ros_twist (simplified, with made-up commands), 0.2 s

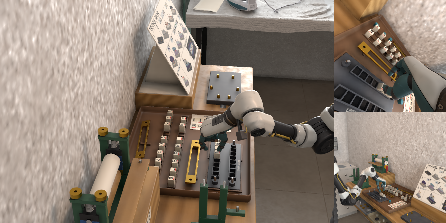R 455 -381 927, -13 -21 -97, 86 -51 -1, 16, tips 15 25 124, 16 68 125, 7 44 69, -10 41 61, -22 40 55. Base. Camera 1086 721 1874, -33 -77 -54, -92 40 -1

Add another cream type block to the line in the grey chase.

twist: {linear: {x: 0.204, y: -0.029, z: 0.012}, angular: {x: 0.35, y: -0.25, z: -0.04}}
gripper: {position: 0.016}
thumb: {thumb_x: 0.000, thumb_y: 0.000, thumb_z: 0.000}
index: {index_x: -0.005, index_y: -0.003, index_z: 0.000}
middle: {middle_x: 0.000, middle_y: -0.003, middle_z: 0.014}
ring: {ring_x: 0.000, ring_y: 0.009, ring_z: 0.000}
little: {little_x: 0.000, little_y: 0.000, little_z: 0.000}
cmd_vel: {linear: {x: 0.000, y: 0.000}, angular: {z: 0.00}}
